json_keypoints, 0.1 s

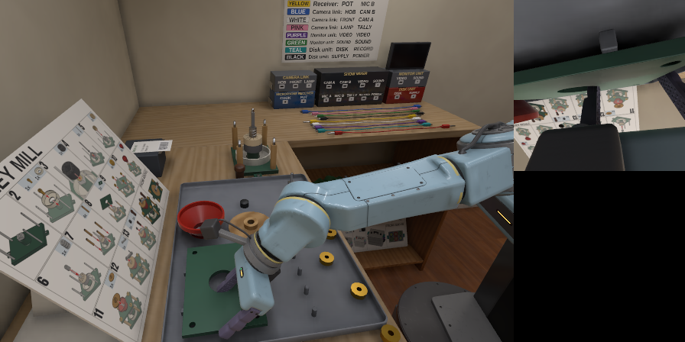R 792 394 27, 62 16 -77, -24 97 0, 66. Camera 710 713 451, 8 -86 -50, -100 -9 0
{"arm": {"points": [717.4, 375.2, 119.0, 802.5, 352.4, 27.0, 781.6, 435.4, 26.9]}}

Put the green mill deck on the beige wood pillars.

{"arm": {"points": [717.5, 375.0, 118.9, 801.4, 357.2, 26.9, 782.9, 430.5, 26.9]}}
